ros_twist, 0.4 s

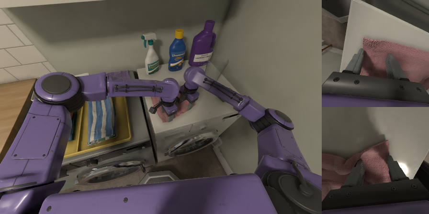R 509 -187 16, 0 0 -100, -87 -50 0, 56. L 444 -70 15, 1 -1 -100, 93 38 0, 55. Base. Head -5 55. Camera 120 -6 561, 57 -5 -82, -9 -100 0

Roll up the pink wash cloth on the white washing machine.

right_twist: {linear: {x: 0.000, y: 0.000, z: 0.004}, angular: {x: 0.00, y: 0.01, z: 0.02}}
right_gripper: {position: 0.046}
left_twist: {linear: {x: 0.000, y: 0.000, z: 0.003}, angular: {x: 0.02, y: 0.01, z: 0.00}}
left_gripper: {position: 0.046}
cmd_vel: {linear: {x: 0.000, y: 0.000}, angular: {z: 0.000}}
head: {pan: 0.00, tilt: 0.00}
